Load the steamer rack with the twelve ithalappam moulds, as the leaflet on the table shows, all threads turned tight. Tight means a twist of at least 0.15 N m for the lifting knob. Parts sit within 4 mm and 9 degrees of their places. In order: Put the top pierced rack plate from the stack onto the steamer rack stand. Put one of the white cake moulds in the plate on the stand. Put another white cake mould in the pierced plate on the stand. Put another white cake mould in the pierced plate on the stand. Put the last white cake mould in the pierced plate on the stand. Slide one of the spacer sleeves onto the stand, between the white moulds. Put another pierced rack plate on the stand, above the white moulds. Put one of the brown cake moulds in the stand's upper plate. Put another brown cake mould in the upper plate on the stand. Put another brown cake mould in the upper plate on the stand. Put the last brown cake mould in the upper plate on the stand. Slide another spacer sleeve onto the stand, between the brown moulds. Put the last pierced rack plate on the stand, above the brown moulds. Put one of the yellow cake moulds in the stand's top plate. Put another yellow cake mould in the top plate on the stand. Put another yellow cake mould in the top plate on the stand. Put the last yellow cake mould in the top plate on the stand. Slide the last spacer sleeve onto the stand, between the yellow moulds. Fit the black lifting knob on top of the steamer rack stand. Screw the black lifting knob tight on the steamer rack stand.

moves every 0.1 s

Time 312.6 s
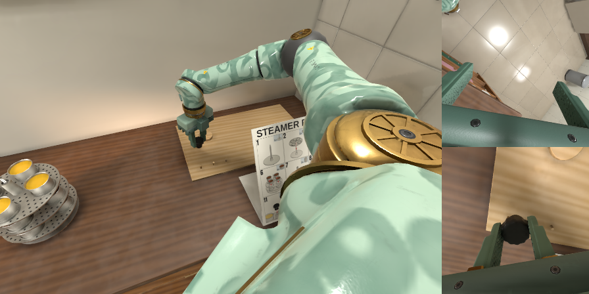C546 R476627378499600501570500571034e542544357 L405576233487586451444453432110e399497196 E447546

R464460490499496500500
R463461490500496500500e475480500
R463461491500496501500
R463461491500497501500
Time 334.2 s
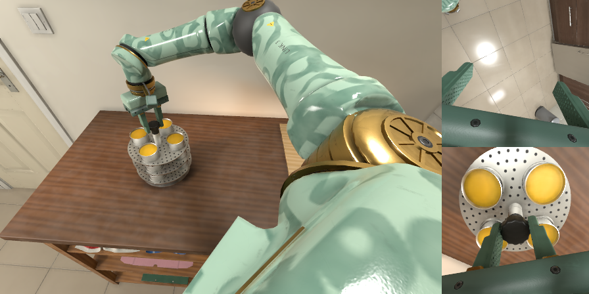C546 R447606371498600500426499433035e516531355 L405576233487586451444453432110e399497197 E447546

R500500500500546500500
R500499500500555500500
R500499500500557500500
R501500500500557500500
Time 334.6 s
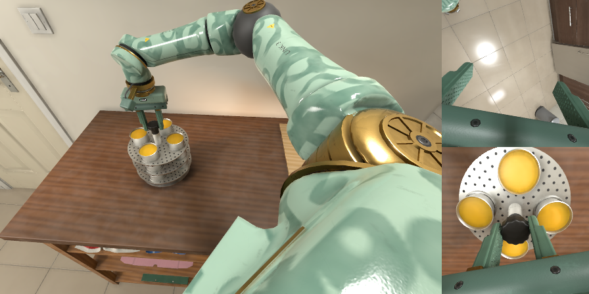C546 R446606371498600500400498499035e516533355 L405576233487586451444453432110e399497197 E447546

R501500500500557500500e500499500
R500500500500557500500
R500500500500557500500
R500500500499557500500
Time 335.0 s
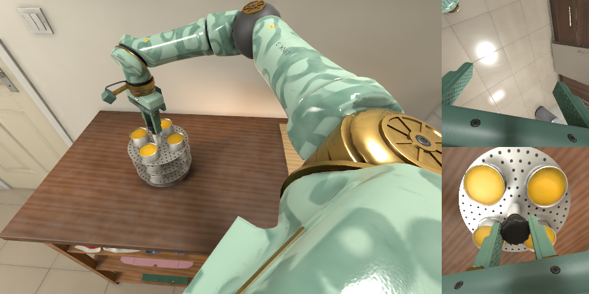C546 R446606371499600500432499573035e516533355 L405576233487586451444453432110e399497197 E447546

R501500500499557500500
R501500500500557500500
R500499500500557500500
R500500500500557500500
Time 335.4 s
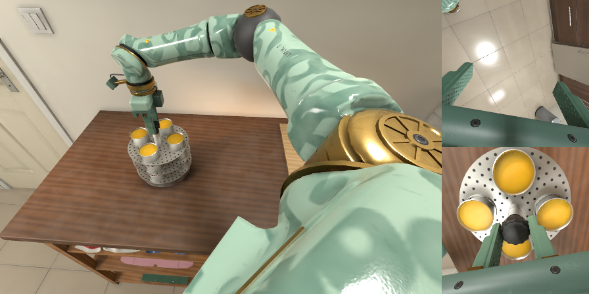C546 R447606371499600500498500600035e517535355 L405576233487586451444453432110e399497197 E447546

R500500500500557500500
R500500500500557500500
R500500500500557500500
R500500500500556500500
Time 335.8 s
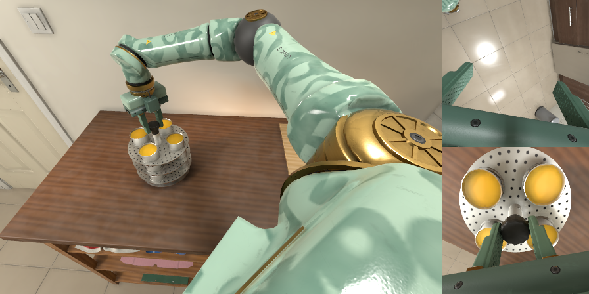C546 R446606371499600500579501561035e517537355 L405576233487586451444453432110e399497197 E447546

R500500500500557500500
R500500500500557500500
R500500500500557500500
R500500500500557500500
